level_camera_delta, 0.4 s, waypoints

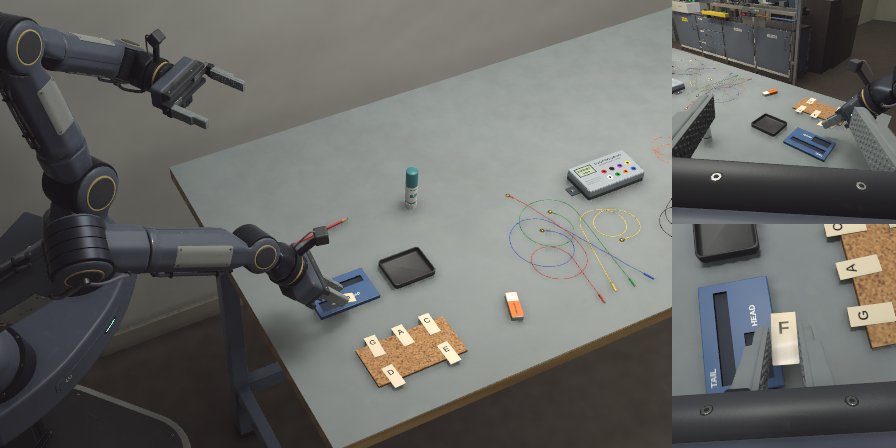R -14 1442 1300, 62 75 22, 35 -1 -94, 21. L -228 1219 1577, 86 7 -50, -50 5 -86, 110. Camera 1506, -1 70 72, 100 1 0

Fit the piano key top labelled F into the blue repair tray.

R480516518501488502498 L500500501500500500500
